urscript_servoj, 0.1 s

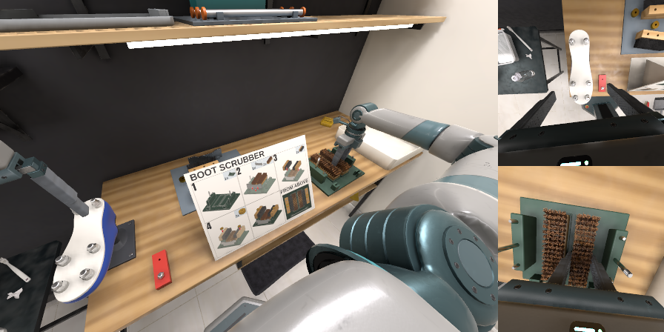R joints 117 100 -123 91 87 -83 -4, 368 -735 40, 1 3 -100, -6 -100 -3, 44. L joints 109 45 -85 122 -68 99 -101, 469 201 289, 0 0 -100, 0 -100 0, 128. Torso joints 661. Base. Camera 122 -48 590, 60 -41 -69, -57 -83 0
servoj([2.0417, 1.7485, -2.1428, 1.5894, 1.5189, -1.4549, -0.0766]) # right
rq_move(167) # right
servoj([1.9092, 0.7912, -1.4757, 2.1349, -1.1873, 1.7212, -1.7568]) # left
rq_move(0) # left
set_torso([0.661])
set_base([0.000, 0.000, 0.0000])

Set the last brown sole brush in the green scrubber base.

servoj([2.0295, 1.7409, -2.1527, 1.6058, 1.4990, -1.4392, -0.0502]) # right
rq_move(187) # right
set_base([0.000, 0.000, -0.0006])
